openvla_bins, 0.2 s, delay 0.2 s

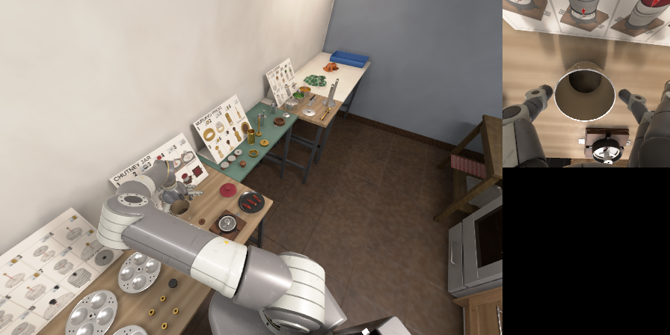R -357 200 1032, 0 67 74, 56 -61 56, 115, tips 0 -70 176, 30 125 157, 0 68 178, -30 121 160. Base. Camera 975, 0 -67 -74

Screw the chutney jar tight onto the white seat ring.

128 128 128 128 128 128 177 128 132 128 128 128 128 128 125 128 128 128 128 128 128 128
